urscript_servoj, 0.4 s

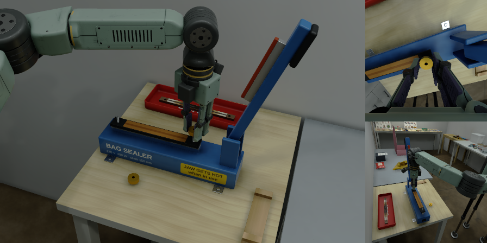R joints 1 105 89 87 75 92 -52, 616 -400 125, 0 0 -100, -59 -80 0, 26. Torso joints 618. Base. Camera -114 -377 736, 77 0 -63, 3 -100 3
servoj([0.0172, 1.8344, 1.5527, 1.5202, 1.3074, 1.6006, -0.9078])
rq_move(200)
set_torso([0.618])
set_base([0.000, 0.000, 0.0000])

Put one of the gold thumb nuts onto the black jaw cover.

servoj([0.0170, 1.8296, 1.5573, 1.5227, 1.3116, 1.5958, -0.9075])
rq_move(220)
